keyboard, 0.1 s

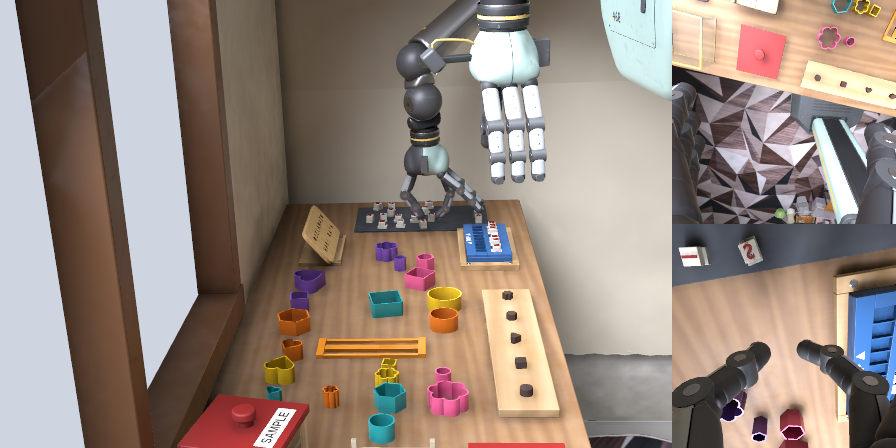R 161 660 1919, 4 100 1, 99 -4 -16, 20, tips 0 -20 145, 23 103 129, 0 18 147, -23 102 129. L 183 317 1127, 0 100 0, -8 0 100, 126, tips 0 76 145, 23 -74 147, 0 -74 147, -23 -74 147. Base. Camera 726, -2 33 94, 100 5 0

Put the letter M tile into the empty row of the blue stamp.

R> a21 w18 e1 x1
